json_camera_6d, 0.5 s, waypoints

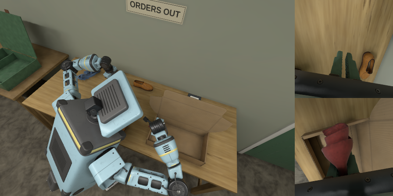R 73 204 965, 10 24 96, 35 -92 20, 13. L -285 -157 1218, 10 50 86, 53 -76 38, 9. Base. Camera 1071, 6 -60 -79
{"right": {"position": [0.073, 0.204, 0.965], "rotation": [-0.933, -0.314, 0.176, 0.346, -0.918, 0.196], "gripper": 0.013}, "left": {"position": [-0.285, -0.157, 1.218], "rotation": [-0.841, -0.424, 0.336, 0.533, -0.758, 0.376], "gripper": 0.009}, "base": [0.000, 0.000, 0.000]}

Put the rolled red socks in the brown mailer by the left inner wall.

{"right": {"position": [0.088, 0.204, 0.994], "rotation": [-0.932, -0.318, 0.177, 0.342, -0.930, 0.132], "gripper": 0.007}, "left": {"position": [-0.243, -0.164, 1.236], "rotation": [-0.868, -0.393, 0.304, 0.493, -0.763, 0.419], "gripper": 0.087}, "base": [0.000, 0.000, 0.000]}
